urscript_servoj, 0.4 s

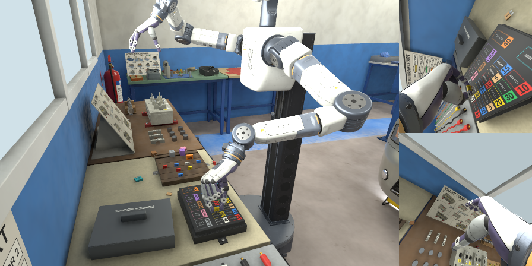R joints 100 24 -69 92 -115 99 -119, 596 -63 1261, 0 0 -100, 100 0 0, 96, tips 15 -12 123, 21 106 124, 4 106 125, -13 107 122, -28 104 102. L joints -30 63 11 109 16 -52 30, 422 570 871, -1 46 -89, -99 -12 -5, 5, tips 16 -33 124, 18 -61 126, 7 -45 63, -10 -42 56, -22 -42 51. Torso joints 763. Base. Camera 579 1133 1352, -17 -90 -39, -98 19 0
servoj([1.7376, 0.4262, -1.2102, 1.6135, -2.0026, 1.7240, -2.0683]) # right
rq_move(0) # right
set_thumb([0.015, -0.012, 0.123]) # right
set_index([0.021, 0.106, 0.124]) # right
set_middle([0.004, 0.106, 0.125]) # right
set_ring([-0.013, 0.107, 0.122]) # right
set_little([-0.028, 0.104, 0.102]) # right
servoj([-0.5263, 1.0961, 0.1846, 1.8942, 0.2743, -0.9090, 0.5246]) # left
rq_move(241) # left
set_thumb([0.016, -0.033, 0.124]) # left
set_index([0.018, -0.061, 0.126]) # left
set_middle([0.007, -0.045, 0.063]) # left
set_ring([-0.010, -0.042, 0.056]) # left
set_little([-0.022, -0.042, 0.051]) # left
set_torso([0.763])
set_base([0.000, 0.000, 0.0000])

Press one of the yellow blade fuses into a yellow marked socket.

servoj([-0.5207, 1.0911, 0.1747, 1.8901, 0.2630, -0.9074, 0.5235]) # left
rq_move(255) # left
set_thumb([0.019, -0.054, 0.117]) # left
set_index([0.019, -0.041, 0.118]) # left
set_ring([-0.010, -0.043, 0.055]) # left
set_little([-0.021, -0.042, 0.051]) # left
set_base([0.000, 0.000, -0.0002])
